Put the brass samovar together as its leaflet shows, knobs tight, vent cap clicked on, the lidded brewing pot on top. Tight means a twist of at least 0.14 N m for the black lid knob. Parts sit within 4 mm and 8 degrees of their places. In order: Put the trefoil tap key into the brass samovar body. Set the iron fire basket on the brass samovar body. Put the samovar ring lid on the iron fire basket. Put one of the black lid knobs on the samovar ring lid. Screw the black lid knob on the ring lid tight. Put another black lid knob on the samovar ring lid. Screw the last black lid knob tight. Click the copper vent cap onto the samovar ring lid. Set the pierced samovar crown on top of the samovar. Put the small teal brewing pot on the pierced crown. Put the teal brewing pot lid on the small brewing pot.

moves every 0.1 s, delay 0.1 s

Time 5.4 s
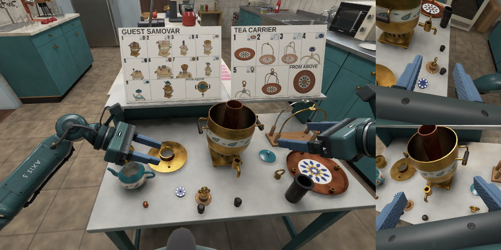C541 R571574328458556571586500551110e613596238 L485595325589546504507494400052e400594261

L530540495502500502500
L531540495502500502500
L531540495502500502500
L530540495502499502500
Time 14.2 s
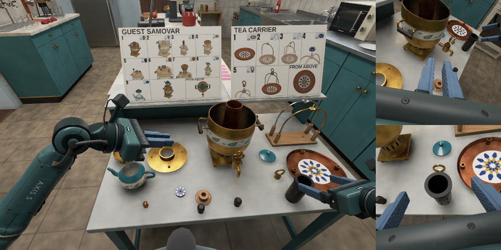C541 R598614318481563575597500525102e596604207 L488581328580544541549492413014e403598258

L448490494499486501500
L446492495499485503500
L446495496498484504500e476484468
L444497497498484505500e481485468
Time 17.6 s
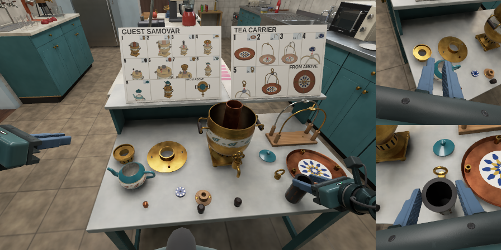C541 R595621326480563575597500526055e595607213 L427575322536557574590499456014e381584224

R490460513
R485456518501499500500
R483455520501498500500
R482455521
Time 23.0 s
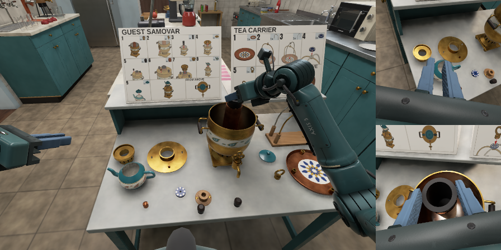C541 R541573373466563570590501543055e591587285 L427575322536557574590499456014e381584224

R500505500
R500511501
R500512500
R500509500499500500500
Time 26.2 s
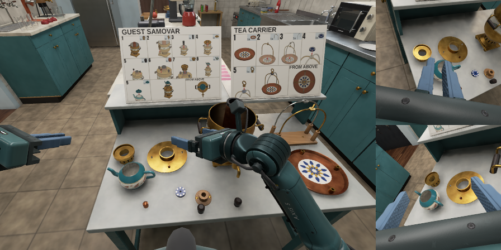C541 R502583334435539565576528559102e580610259 L427575322536557574590499456014e381584224

R483539520502497496500
R485541526502497494500
R486543529503497493500
R487544530503497493500
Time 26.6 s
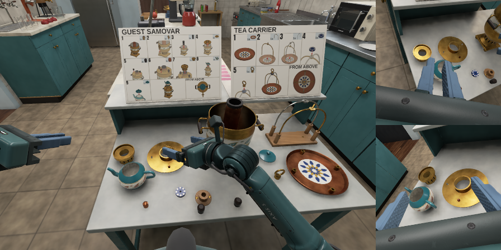C541 R494599343434541563574521564102e577611259 L427575322536557574590499456014e381584224

R487545531503497492500
R487543531503497492500
R487543530503497493500
R487544531503497493500
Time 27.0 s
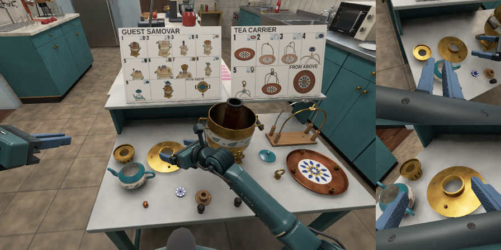C541 R487618356436545562573510568102e572609266 L427575322536557574590499457014e381584224

R489540529502498493500
R494523518501499495500
R499507507
R501500501
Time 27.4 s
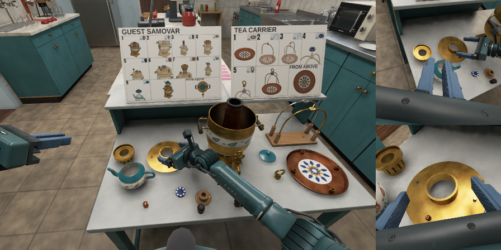C541 R482634367438549561571502571102e565605274 L427575322536557574590499457014e381584224

hold
R499501501500500500480
R495507505
R491514509
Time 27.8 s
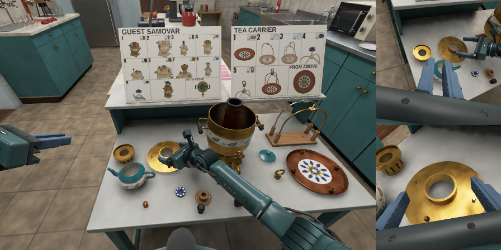C541 R482634367438549561571501571097e565605275 L427575322536557574590499456014e381584224

R490516511
R491515511500501501500
R492512508
R495508505
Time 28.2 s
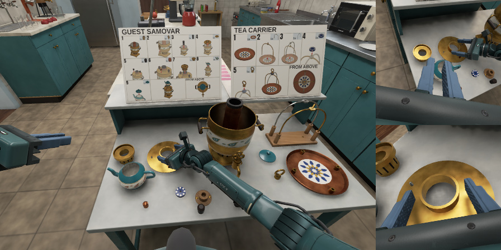C541 R478641372438549561571502570082e559602279 L427575322536557574590499457014e381584224

R498504503
hold
hold
R500500500500500500474
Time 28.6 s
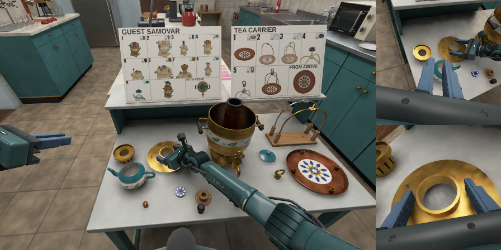C541 R477643373438549562571502570082e556601280 L427575322536557574590499456014e381584224

R500500500
hold
hold
hold
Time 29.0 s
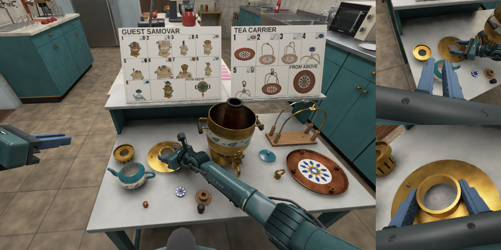C541 R477643373438549561571502570065e556601280 L427575322536557574590499456014e381584224

hold
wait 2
R500486500
R500471499
R500458494
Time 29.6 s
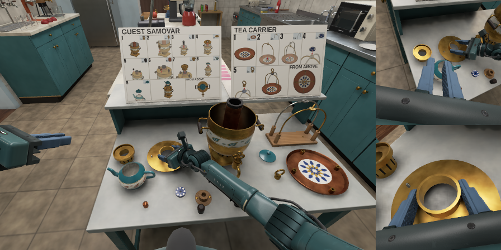C541 R477639373438549561571502570065e557601280 L427575322536557574590499456014e381584224

R503454488
R505450485
R506446483
R506447481
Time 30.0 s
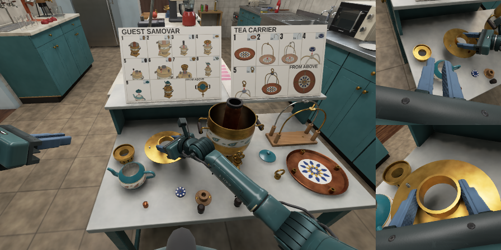C541 R479620367439549561571502570065e562603277 L427575322536557574590499456014e381584224

R506447481
R505447482
R505445482
R506447482
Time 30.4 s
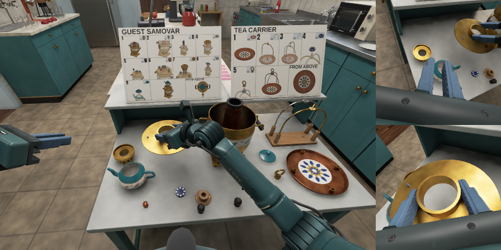C541 R482597359438549562571502570065e566603277 L427575322536557574590499456014e381584224

R508450483
R511452486
R514458490
R518464494501500501500
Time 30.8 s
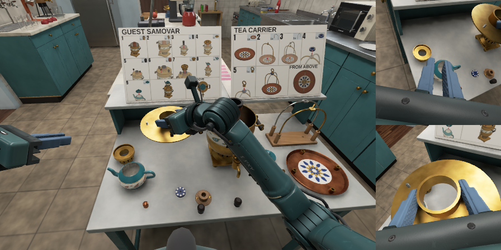C541 R486577351438549561571502570065e567599282 L427575322536557574590499456014e381584224

R522470498501501501500
R527476503
R531482507500502500500
R536489512
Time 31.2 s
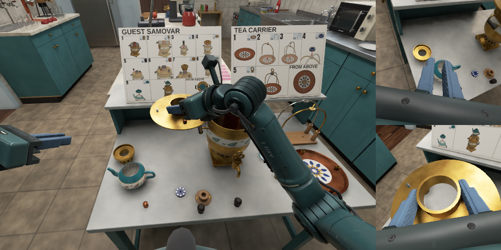C541 R497566351439549562572502569065e572595286 L427575322536557574590499456014e381584224

R539495515500502500500
R545501519500503500500
R548506522501503500500
R549508524501503500500e522499489
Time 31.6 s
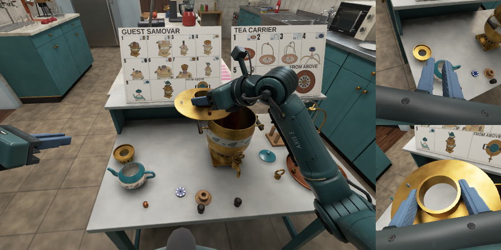C541 R515565358441549564574502567065e583592285 L427575322536557574590499456014e381584224

R549508524500504500500
R549508524500504500500
R546507522
R529504514501502500500
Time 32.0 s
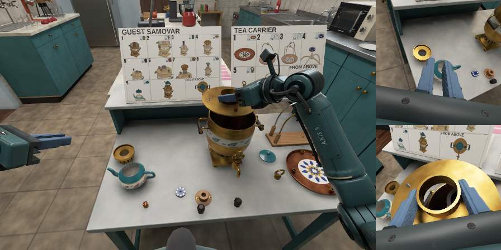C541 R536569369444548567577502563065e592591280 L427575322536557574590499456014e381584224

hold
hold
R499498499
hold
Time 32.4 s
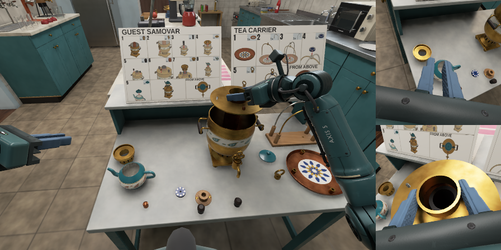C541 R541570372445548568578501562065e595590279 L427575322536557574590499456014e381584224

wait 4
R499503502
R498507505499499500500
R499509504
R500506501
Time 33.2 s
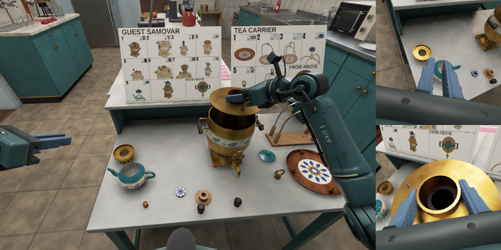C541 R540572373444549567578502563065e594590280 L427575322536557574590499456014e381584224

R500506499
R500505500
R500504500
hold
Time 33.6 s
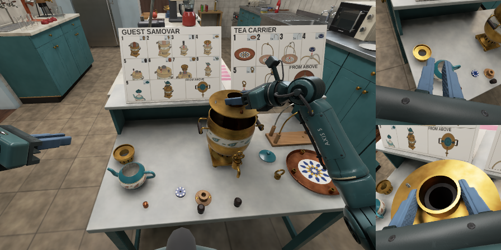C541 R540575373444549567578502563065e594591279 L427575322536557574590499456014e381584224

hold
hold
R500509499
R500520499
R501524500e496512489
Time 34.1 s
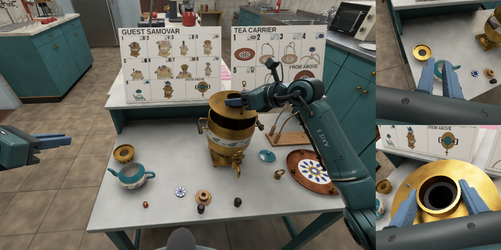C541 R540577373444549567578502563065e594592278 L427575322536557574590499456014e381584224

R500521500
R500516500
R500511499
R500505499
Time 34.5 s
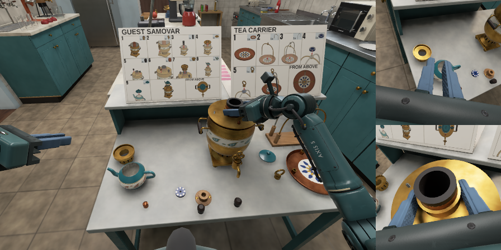C541 R540586374444549567578502563065e593596274 L427575322536557574590499456014e381584224

hold
hold
R500501500500500500510
hold
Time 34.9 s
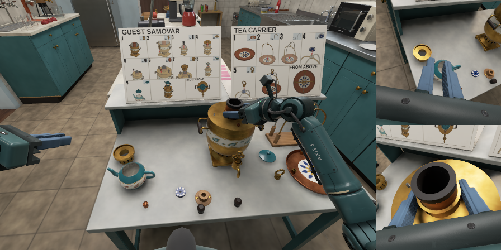C541 R540587374444549567578502563065e593597273 L427575322536557574590499456014e381584224

hold
hold
hold
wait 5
R504488495
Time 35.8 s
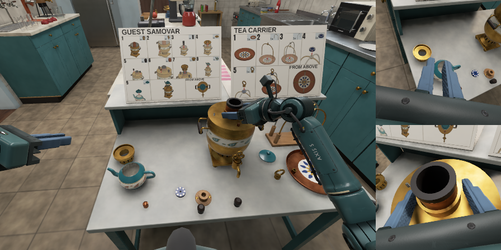C541 R540588374444549567578502563075e593597273 L427575322536557574590499456014e381584224

R509476489499501500500
R511475484497503498500
R509482482494505496496
R508489479491508495500
